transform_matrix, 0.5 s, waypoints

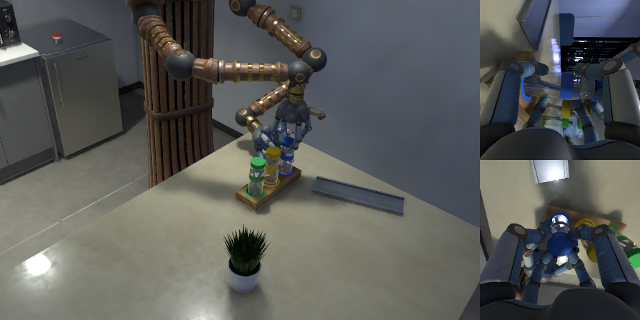R 785 30 186, 0 0 -100, -26 -97 0, 51, tips 0 -35 178, 35 0 178, 0 35 178, -35 -1 178. L 778 31 107, 99 6 -13, 5 71 70, 79, tips 0 50 178, 46 3 177, -3 -48 178, -49 -3 178. Base. Camera 1880 -949 1123, -67 46 -58, 53 84 6
right matrix: 0.966 -0.257 -0.004 0.785 -0.257 -0.966 -0.001 0.030 -0.004 0.002 -1.000 0.186; gripper: 0.051; thumb: 0.000 -0.035 0.178; index: 0.035 0.000 0.178; middle: 0.000 0.035 0.178; ring: -0.035 -0.001 0.178
left matrix: -0.135 0.051 0.990 0.778 0.702 0.709 0.059 0.031 -0.699 0.703 -0.132 0.107; gripper: 0.079; thumb: 0.000 0.050 0.178; index: 0.046 0.003 0.177; middle: -0.003 -0.048 0.178; ring: -0.049 -0.003 0.178
base: 0.000 0.000 0.000

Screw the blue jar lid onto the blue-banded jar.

right matrix: 0.968 -0.252 -0.005 0.785 -0.252 -0.968 0.000 0.031 -0.005 0.002 -1.000 0.185; gripper: 0.067; thumb: 0.000 -0.043 0.178; index: 0.042 -0.001 0.178; middle: 0.000 0.042 0.178; ring: -0.042 -0.001 0.178
left matrix: -0.133 0.042 0.990 0.777 0.705 0.707 0.065 0.031 -0.697 0.706 -0.124 0.107; gripper: 0.098; thumb: 0.000 0.058 0.179; index: 0.057 0.001 0.178; middle: -0.001 -0.058 0.178; ring: -0.059 0.000 0.179
